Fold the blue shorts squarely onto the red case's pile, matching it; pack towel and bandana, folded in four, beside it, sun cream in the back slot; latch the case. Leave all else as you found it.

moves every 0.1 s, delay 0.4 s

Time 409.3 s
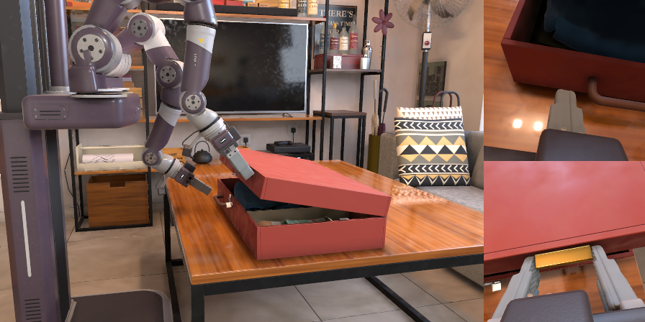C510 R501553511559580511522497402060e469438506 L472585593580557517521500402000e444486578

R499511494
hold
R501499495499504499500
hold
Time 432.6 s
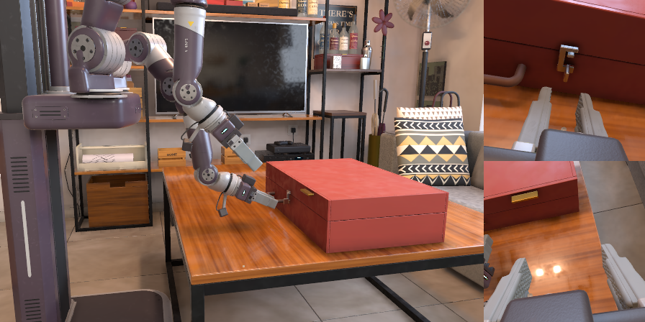C510 R505542494565574515521501402080e462430487 L524584556589542519521500402030e451495557

L491491507500499502508
L483483513499499503515
L481480516499500503500
L481480517499500504508
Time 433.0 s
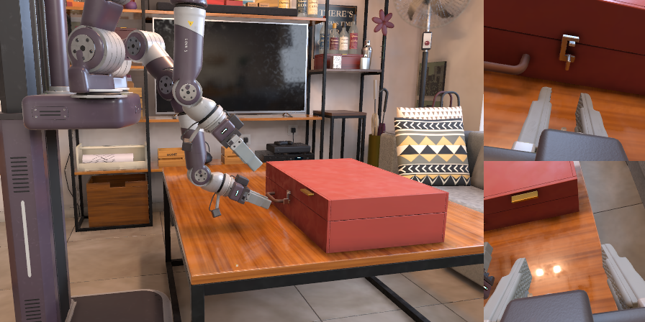C510 R505542494565574515521501402080e462430487 L519584555589542519521500402030e450494555

L481481517499500504500
L481481516499499504507
L481481516500499504500
L481480517500499504504
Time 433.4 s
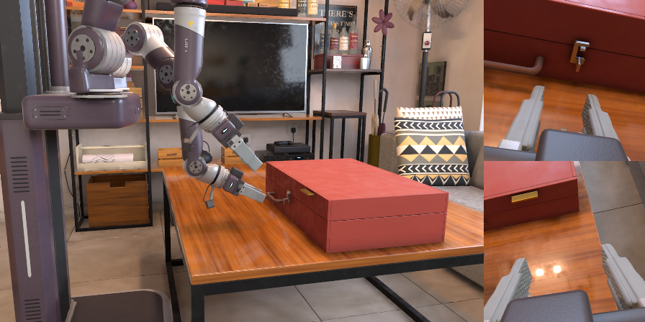C510 R505542494565574515521501402080e462430487 L514578559587546519521500402045e450485556

L482481519499500504500
L483482520499500504503
L484482521499499504500
L485481521499499504503
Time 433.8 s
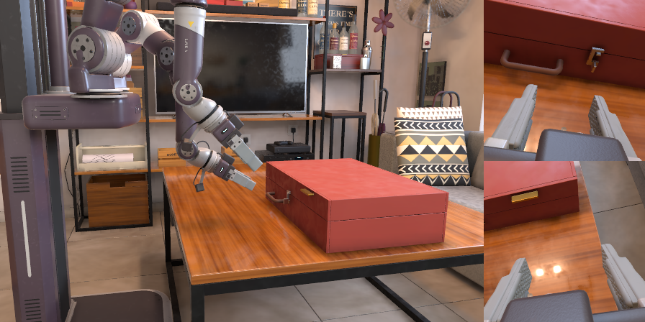C510 R505542494565574515521501402080e462430487 L505570566584552518521500402060e449472560

L485481521499499505500
L485481521499500505503
L484482521499500505500
L484482521499499505504
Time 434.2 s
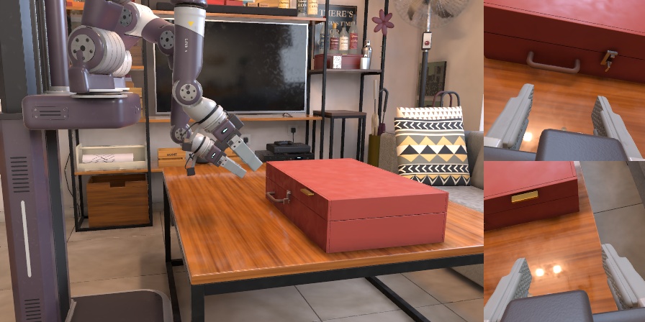C510 R505542494565574515521501402080e462430487 L498562575580557517521500402067e449461566

L485481520499499504500
L485481520499500504503
L484482521499500505500
L485483520500500505500
